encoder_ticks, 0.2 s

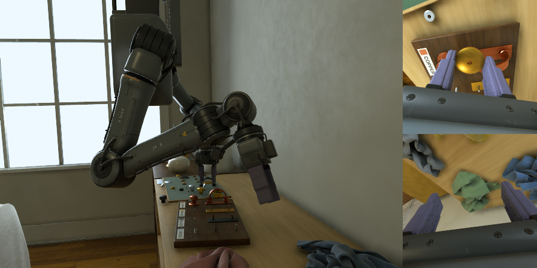R joints -24 5 30 139 -1 -99 0, 284 -480 248, 21 -39 -90, 42 86 -28, 94. L joints 37 53 -78 130 -83 -44 47, 227 215 119, 1 0 -100, 92 -39 1, 44. Torso joints 522. Base. Camera 87 -1114 448, 9 99 -9, 100 -9 -3
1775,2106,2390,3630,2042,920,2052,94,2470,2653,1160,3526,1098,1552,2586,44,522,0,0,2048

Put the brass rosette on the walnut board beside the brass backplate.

1776,2104,2392,3630,2043,921,2048,94,2625,2526,941,3543,1104,1549,2652,34,523,0,0,2048
